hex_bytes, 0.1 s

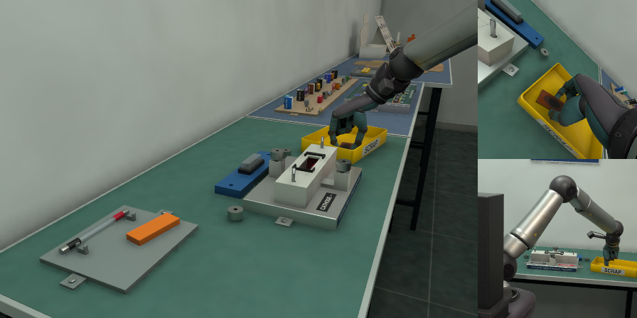R 264 325 925, 0 100 0, -90 0 44, 15, tips 15 25 124, 15 67 125, 7 45 62, -10 43 56, -22 41 51. Camera 346, 0 36 93, 100 0 0

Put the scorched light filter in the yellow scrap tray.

8008007E7800800800FC17F37A680D7F384080D800800800800800800800800800
